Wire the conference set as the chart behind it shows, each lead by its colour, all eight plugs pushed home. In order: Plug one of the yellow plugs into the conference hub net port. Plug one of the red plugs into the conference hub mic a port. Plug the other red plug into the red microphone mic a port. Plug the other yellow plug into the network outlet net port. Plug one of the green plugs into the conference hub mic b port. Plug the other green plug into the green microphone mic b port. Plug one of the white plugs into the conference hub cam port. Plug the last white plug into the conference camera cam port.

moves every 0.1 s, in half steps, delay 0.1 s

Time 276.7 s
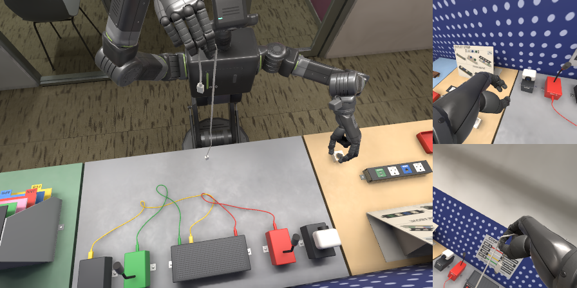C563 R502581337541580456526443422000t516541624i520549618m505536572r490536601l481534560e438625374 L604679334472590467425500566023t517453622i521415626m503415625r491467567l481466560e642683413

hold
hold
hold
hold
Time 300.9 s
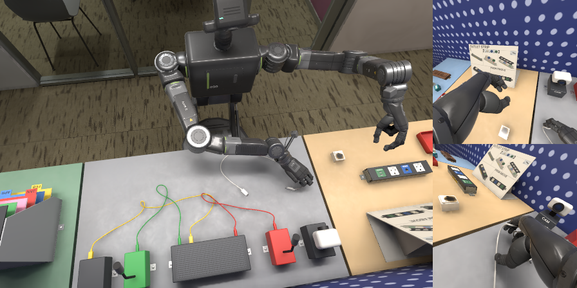C563 R602751339536593504566478429063t515515624i521594625m504594624r485568620l481534560e489703355 L645679346472590467425500566023t517453622i521415626m503415625r491467567l481466560e648683441

Rr502485493
Rr502485493
Rr502486491
Rr502487491
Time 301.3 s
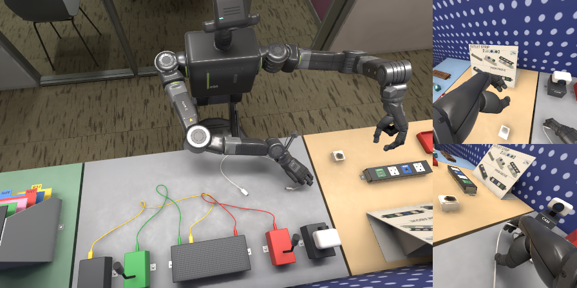C563 R602751339536593504566478429065t515515624i521594625m504596625r488549612l481534560e489703355 L645679346472590467425500566023t517453622i521415626m503415625r491467567l481466560e648683441

Rr502488490
Rr502489489
Rr501490488
Rr501491488
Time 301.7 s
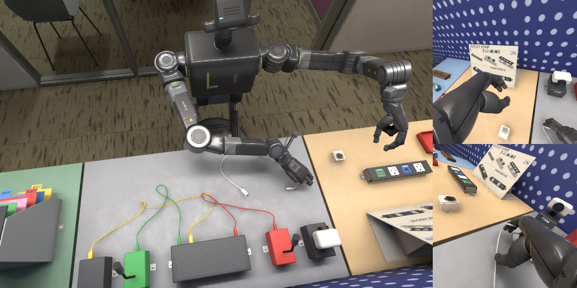C563 R602751339536593504566478429065t515515624i521594625m504596625r490535601l481534560e489703355 L645679346472590467425500566023t517453622i521415626m503415625r491467567l481466560e648683441

Rr501494489
Rr501497491
Rr500499493
Rr500500494
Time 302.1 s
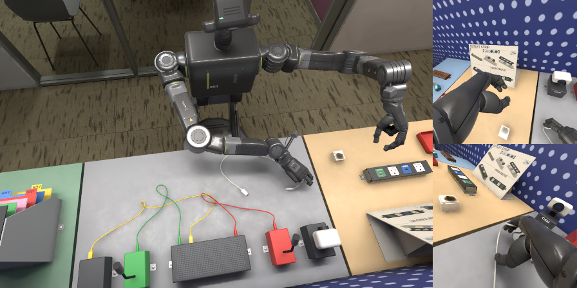C563 R602751339536593504566478429065t515515624i521594625m504596625r492526585l481534560e489703355 L645679346472590467425500566023t517453622i521415626m503415625r491467567l481466560e648683441

Rr500501495
R494488501r500501495
R490478502r500502495
R488472501r500502495
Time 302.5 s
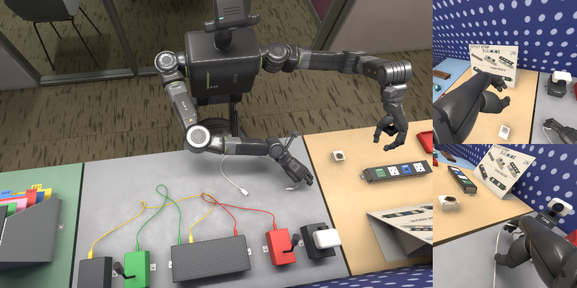C563 R602750339536593504566478429065t515515624i521594625m504596625r491527578l481534560e488703355 L645679346472590467425500566023t517453622i521415626m503415625r491467567l481466560e648683441

R488472501r500502495
R488472501r500502495
R488474501r499502496
R492482500r499503496
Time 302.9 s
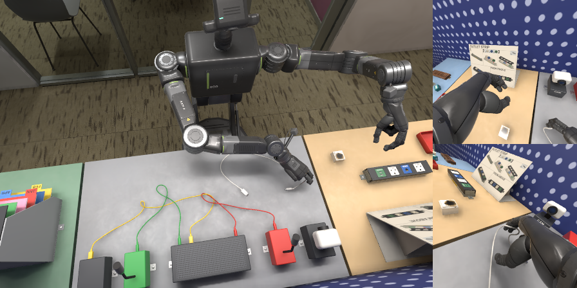C563 R600745339536593504566478429065t515515624i521594625m504596625r491530571l481534560e486700354 L645679346472590467425500566023t517453622i521415626m503415625r491467567l481466560e648683441

R496490501r499502496
hold
Rr500501498
hold
R497488503
R495472503
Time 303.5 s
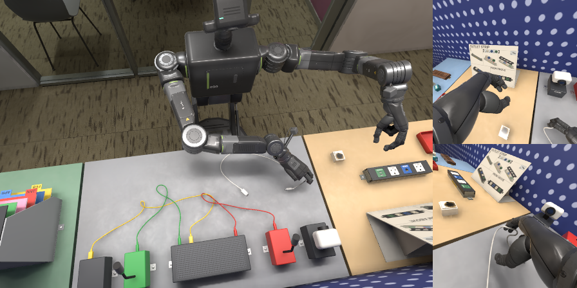C563 R599743339536593504566478429065t515515624i521594625m504596625r491533568l481534560e485699353 L645679346472590467425500566023t517453622i521415626m503415625r491467567l481466560e648683441

R488454501
R479440498
R458432495500502500500
R433432492500504500500e442468480
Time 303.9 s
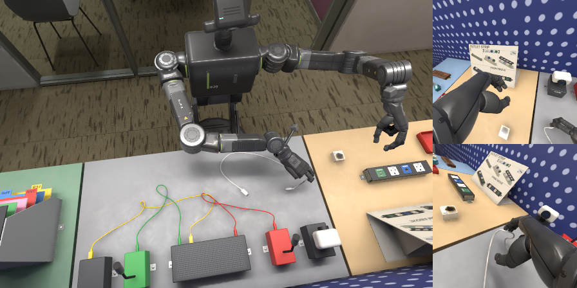C563 R597736338536593504566477429065t515515624i521594625m504596625r491533568l481534560e483694352 L645679346471590467425500566023t517453622i521415626m503415625r491467567l481466560e648683441

R416448487500510502500e432478480
R417470485500522502500
R428492487499534504500
R443504490499538504500
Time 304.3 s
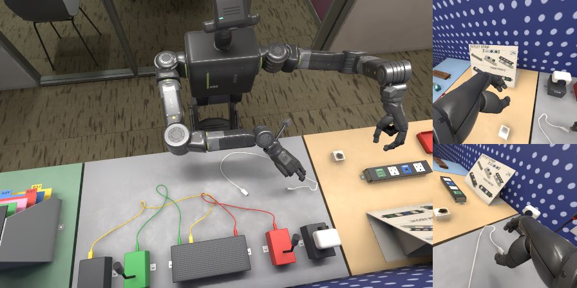C563 R583726336536593501561478424065t515515624i521594625m504596625r491533568l481534560e471690348 L645679346472590468425500566023t517453622i521415626m503415625r491467567l481466560e648683441

R451508490499540504500
R455512489501540504500
R453510490499542504500
R453512490499540504500
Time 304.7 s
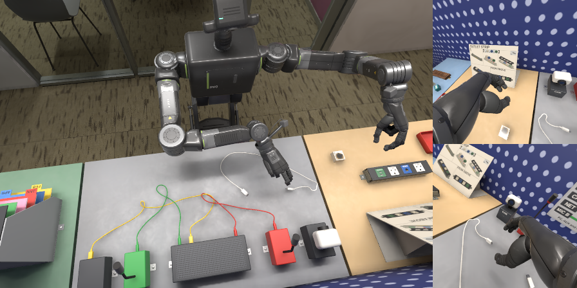C563 R574727333533594493542478412065t515515624i521594625m504596625r491533568l481534560e468690347 L645679346471590467425500566023t517453622i521415626m503415625r491467567l481466560e648683441

R453510490499540504500
R455510489501540504500
R455510489501540504500
R455512489499540506500
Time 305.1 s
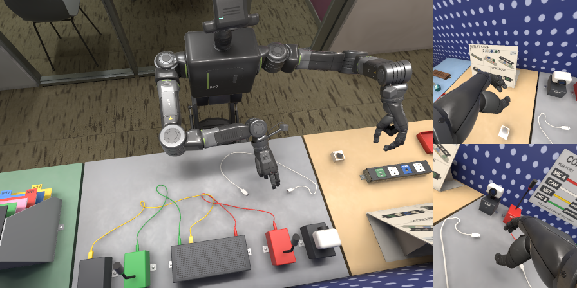C563 R564730330527595484514479403065t515515624i521594625m504596625r491533568l481534560e468690347 L645679346472590468425500566023t517453622i521415626m503415625r491467567l481466560e648683441

R455512489499540506500e517488503
R454510487499540504500e517474503
R454508487499540504500e517466503
R455510489501540504500e519470502
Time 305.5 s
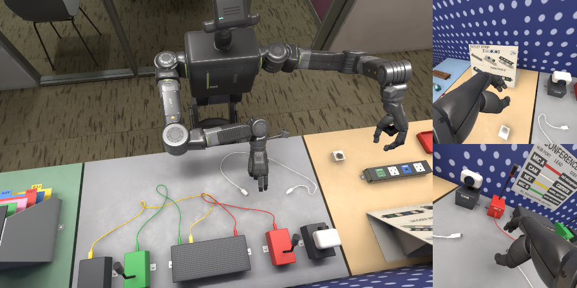C563 R555733327519595477488479403065t515515624i521594625m504596625r491533568l481534560e471688348 L645679346472590467425500566023t517453622i521415626m503415625r491467567l481466560e648683441

R455510489501540504500e517472503
R452510488499540504500e519474504
R454516487499540504500e519486504
R457530489499538504500
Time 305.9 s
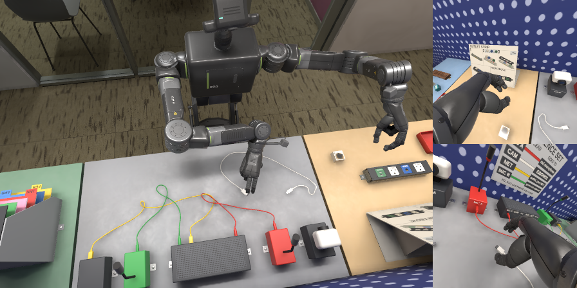C563 R547735325511596473466479409065t515515624i521594625m504596625r491533568l481534560e473683348 L645679346472590468425500566023t517453622i521415626m503415625r491467567l481466560e648683441

R465544491501530504500e513540503
R478556494500518502500e507560505
R492550500e505554505
R497528503
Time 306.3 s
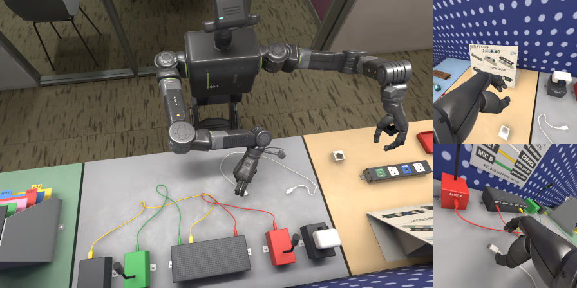C563 R539743322502596472445477419065t515515624i521594625m504596625r491533568l481534560e475688349 L645679346472590467425500566023t517453622i521415626m503415625r491467567l481466560e648683441

hold
hold
hold
Rt500504500i500493500m500493500
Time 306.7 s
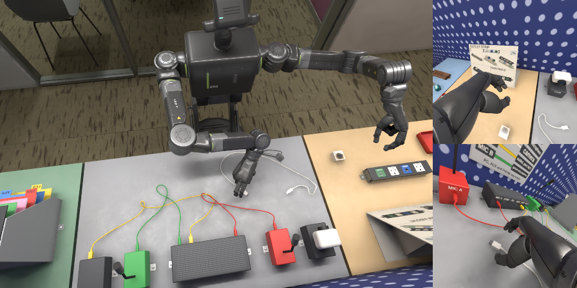C563 R539747322502596472445477420065t515515624i521594625m504596625r491533568l481534560e475692349 L645679346472590467425500566023t517453622i521415626m503415625r491467567l481466560e648683441

Rt500520500i500489500m500487500
Rt500524499
Rt501524498
hold
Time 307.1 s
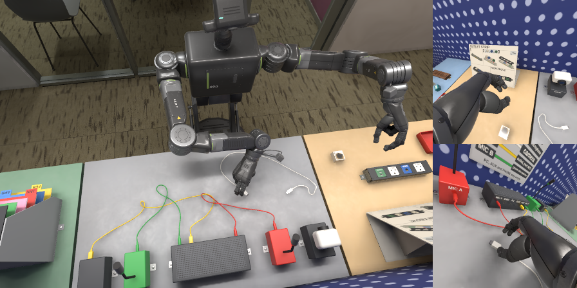C563 R539747322502596472445477420034t515535624i521583625m504584625r491533568l481534560e475692349 L645679346472590467425500566023t517453622i521415626m503415625r491467567l481466560e648683441

hold
hold
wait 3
R496498501 L494496501 B500501500
R492498500 L490496502 B500503500
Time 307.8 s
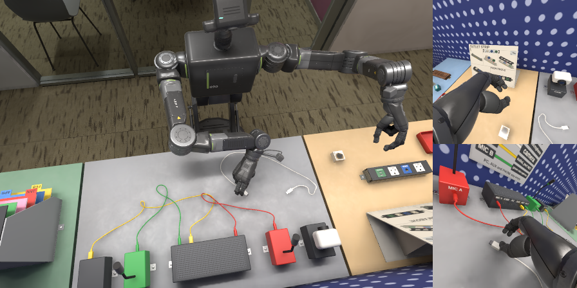C563 R539747322502596472445477420024t516545623i521583625m504583625r491533568l481534560e475692349 L645679346472590467425500566023t517453622i521415626m503415625r491467567l481466560e648683441

R488498501 L488498502 B501504500
R486498501 L486498503 B501506500
R484498501 L482498500 B501507500
R480498500 L478496501 B501509500
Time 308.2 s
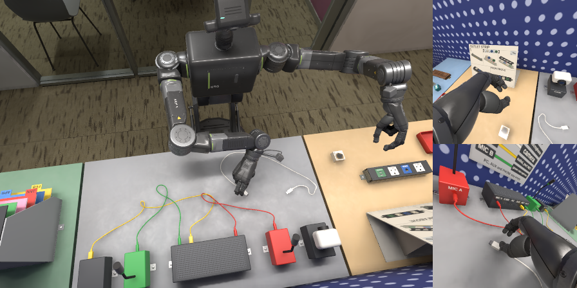C563 R539747322502596472445477420024t516545623i521583625m504583625r491533568l481534560e475692348 L645679346472590467425500566023t517453622i521415626m503415625r491467567l481466560e650683441

R478496501 L478496501 B501509500
R473498500 L474496501 B501511500
R472498502 L471498500 B501512500
R469498500 L470496502 B502513500
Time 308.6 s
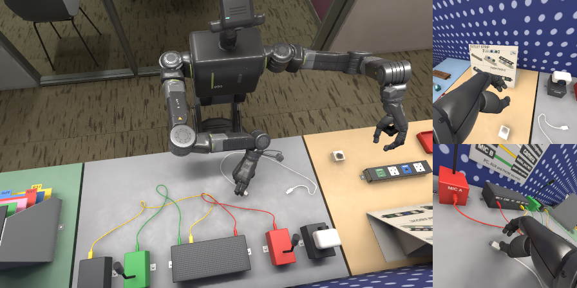C563 R539747322502596472445477420024t516545623i521583625m504583625r491533568l481534560e475691348 L645679346472590467425500566023t517453622i521415626m503415625r491467567l481466560e653683440

R469498500 L467498501 B502514500
R465498499 L463496500 B502515500
R465498501 L463498500 B501515500
R464496502 L464496502 B502516501
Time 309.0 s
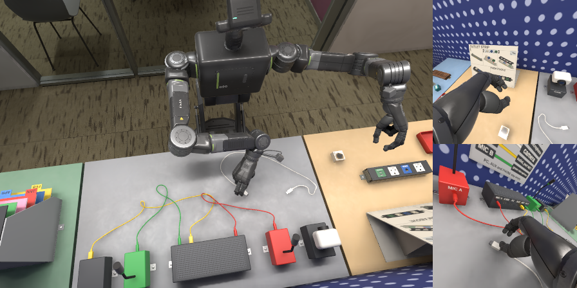C563 R539747322502596472445477420024t516545623i521583625m504583625r491533568l481534560e475691347 L645679345472590467425500566023t517453622i521415626m503415625r491467567l481466560e659683438

R461496500 L462496502 B502517501
R461498498 L463496500 B502517500
R461500500 L461500498 B502517500
R459498501 L457498501 B502517500
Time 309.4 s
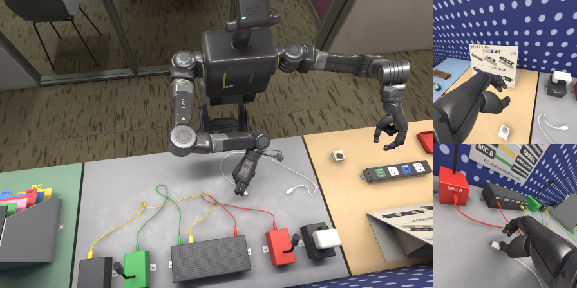C563 R539747322502596472445477420024t516545623i521583625m504583625r491533568l481534560e476690347 L645679346472590467425500566023t517453622i521415626m503415625r491467567l481466560e666684435

R459498501 L457498501 B502517500
R461498500 L459496501 B502517500
R462498502 L461496500 B502517500
R463498500 L463498500 B502517500
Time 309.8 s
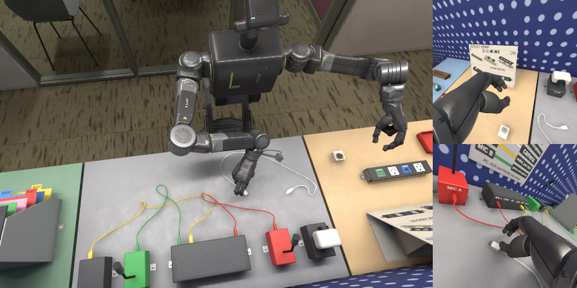C563 R538747322502596472445477420024t516545623i521583625m504583625r491533568l481534560e476689347 L644679346472590467425500566023t517453622i521415626m503415625r491467567l481466560e672684431

R463498500 L463498500 B502517500
R465498499e466504505 L463498500 B502516500
R465498501 L465496501 B502515500
R465498501 L465496501 B502514501
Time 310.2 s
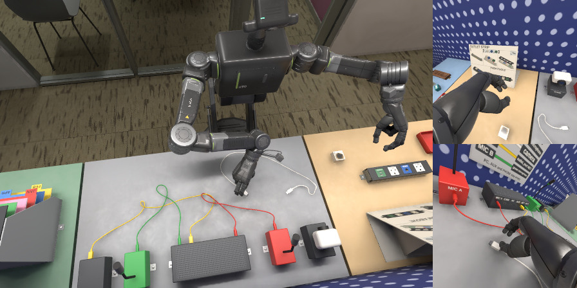C563 R539747322502596472445477420024t516545623i521583625m504583625r491533568l481534560e476689348 L645679345472590467425500566023t517453622i521415626m503415625r491467567l481466560e678684427

R467498501 L467496501 B501513501
R471498500 L471498500 B501512500
R474498501 L474498501 B501511500
R478498501 L476498501 B501510500
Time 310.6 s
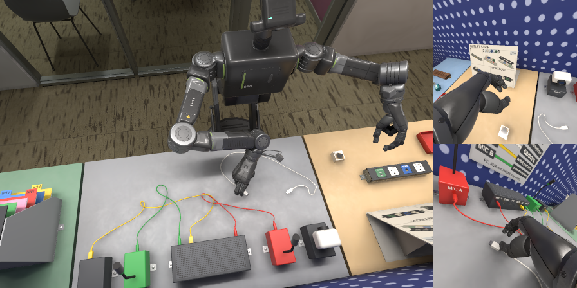C563 R539747322502596472445477419024t516545623i521583625m504583625r491533568l481534560e475688350 L645679346472590467425500566023t517453622i521415626m503415625r491467567l481466560e683684423

R480498500 L480498500 B501509500
R482498502 L482496502 B501507500
R486498501 L484496501 B501506500
R488498501 L486496501 B501504500
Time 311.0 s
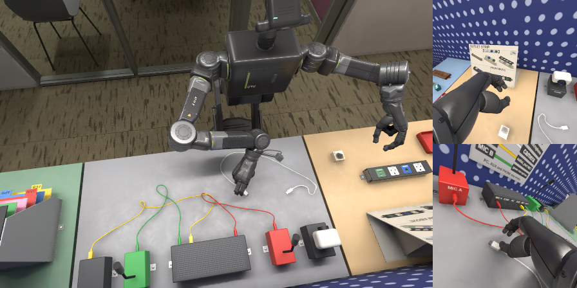C563 R539747322502596472445477419024t516545623i521583625m504583625r491533568l481534560e475688351 L645679346472590467425500566023t517453622i521415626m503415625r491467567l481466560e686684420

R490498500 L490496502 B501503500
R494498501 L494498501
hold
hold
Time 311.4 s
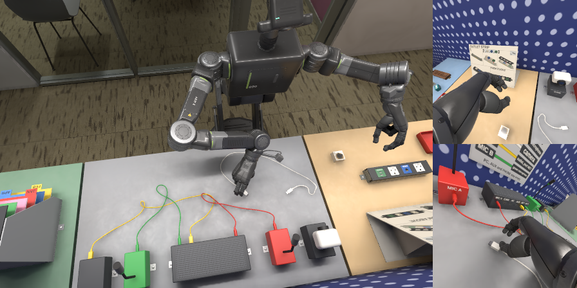C563 R538747322502596472445477419024t516545623i521583625m504583625r491533568l481534560e475688351 L645679345472590467425500566023t517453622i521415626m503415625r491467567l481466560e687683419

hold
hold
Rt499476503i495510500m500475487r500505499l499503500
Rt499451502i495516501m502460453
Rt500452501i495518499l499503501
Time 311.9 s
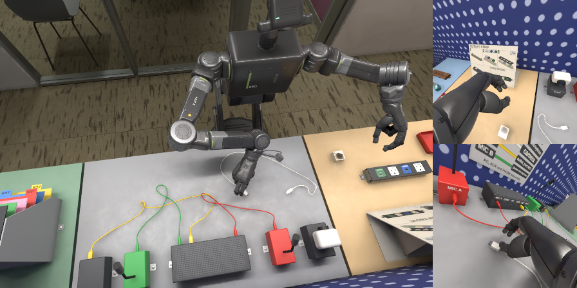C563 R538747322502596472445477419026t516541624i520585625m504577623r491534567l480535560e475688351 L644679345472590467425500566023t517453622i521415626m503415625r491467567l481466560e687683419

Rt500466497i498512498l500501500
Rt500484497i499507498m500497492r499502500l500501500
Rm500500495l500501500
hold
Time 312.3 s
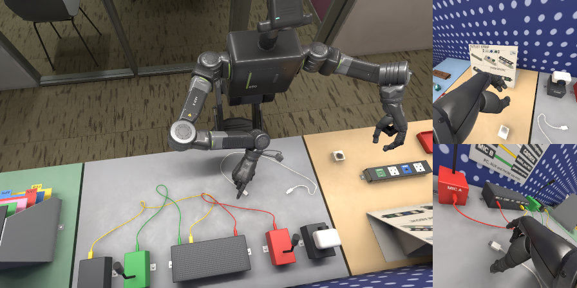C563 R538747322502596472445477419068t515491624i516605624m506543578r491538566l479538560e475688351 L644679345472590467425500566023t517453622i521415626m503415625r491467567l481466560e687683419

Rt500499500r500501500l500501500
hold
R495500503500500498500t500507501i500497501
R485504505502504489500t500513502i500491502e481492506
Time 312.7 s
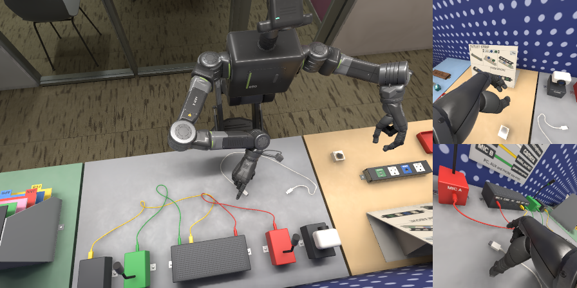C563 R538747322502596472445477419072t515488623i516606624m506544575r490540566l479539560e475688351 L644679345472590467425500566023t517453622i521415626m503415625r491467567l481466560e687683419

R475508509506506478500t500514501i500489501e460484513
R470510511506508472500i500488500e447490519
R470512513508508472500i500489493
R470512511508508472500i500487485
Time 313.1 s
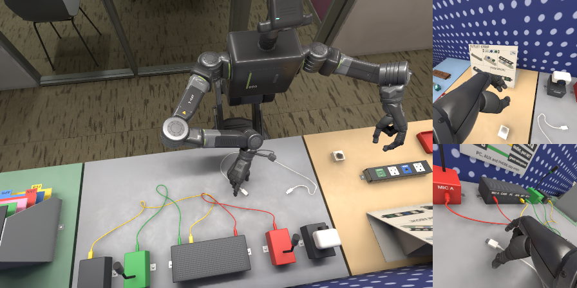C563 R535749324514596474440488421049t515504627i516591625m506544575r490540566l479539560e469686353 L644679345472590467425500566023t517453622i521415626m503415625r491467567l481466560e687684419

R473510510507506476500t500500497i501488483
R481506508503504485500t500504493i501490489
R493500506501502494500t500510486i501490496
Rt500511484i501489500
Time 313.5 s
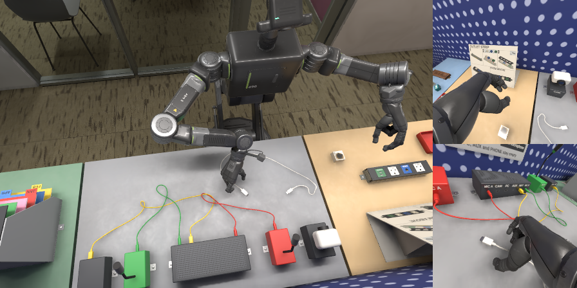C563 R531751325526594477436499423038t516507621i517575608m506544575r490540566l479539560e459688358 L644679345472590467425500566023t517453622i521415626m503415625r491467567l481466560e687684419

Rt501510488i501490500
Rt501510494i500495500
Rt501510498i500497500
Rt501511499
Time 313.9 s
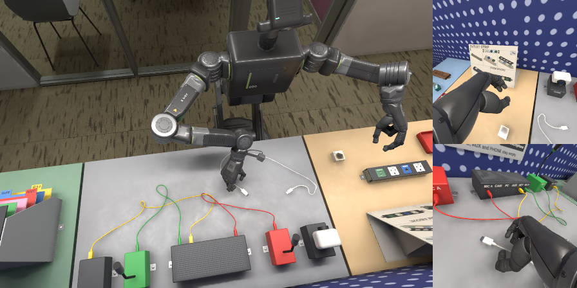C563 R531751325526594477435500424019t517521607i517565608m506544575r490540566l479539560e459688358 L644679345472590467425500566023t517453622i521415626m503415625r491467567l481466560e687683419

Rt500505500i500499500
Rt500498499i501496498m500500499r500501499l500500499
Rt500498500i500499500m500500499r500501500
R500500500t501502500m500499500
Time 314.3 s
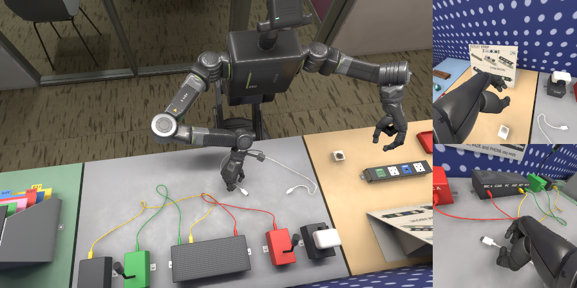C563 R531751325526594477435499424012t517526606i518563607m506544574r490540566l479539560e459688358 L644679345472590467425500566023t517453622i521415626m503415625r491467567l481466560e687683419

R507508494m500500501
R514516489t500501500i500499500
R519520486t500503499i501496498m500500498r500500498l500500499
R517520486t500502500i500501500m500501500r500499500l500500501
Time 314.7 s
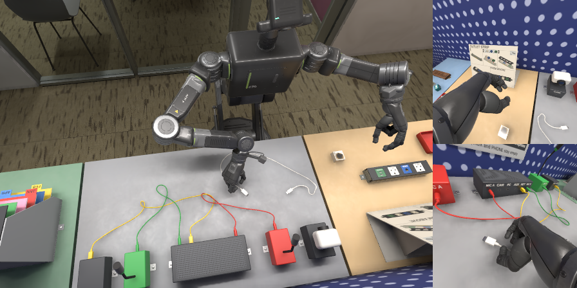C563 R533753324526594477435499424010t518529606i518563608m506543574r490540566l479539559e460689357 L644679345472590467425500566023t517453622i521415626m503415625r491467567l481466560e687683419

R510522492i500501500l500500501
R502522498m500500501r500500501
R498520502
R498512502
